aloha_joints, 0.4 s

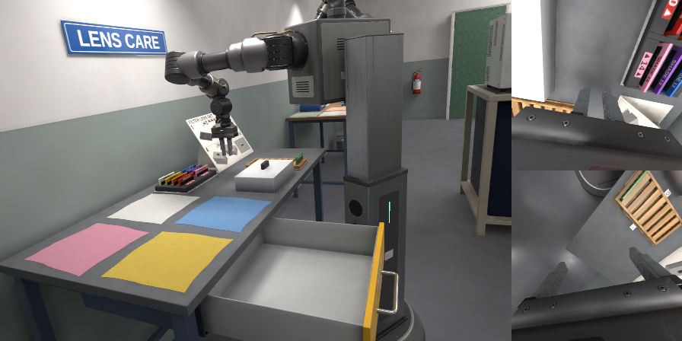R joints 133 10 -147 119 -32 19 -172, 462 -172 1126, 0 -1 -100, 1 100 -1, 110. L joints 90 43 -115 112 -67 -9 102, 453 304 957, 0 0 -100, 82 58 0, 22. Torso joints 862. Base. Camera -895 945 1288, 83 -48 -28, -52 -85 -10
[1.577, 0.754, -2.003, 1.958, -1.169, -0.155, 1.786, 0.20, 2.322, 0.166, -2.561, 2.084, -0.555, 0.323, -3.006, 1.00, 0.862, 0.000, 0.000, 0.000]

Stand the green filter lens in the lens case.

[1.545, 0.537, -1.966, 2.071, -1.215, -0.209, 2.113, 0.20, 2.324, 0.167, -2.561, 2.085, -0.555, 0.324, -3.006, 1.00, 0.861, 0.000, 0.000, 0.000]
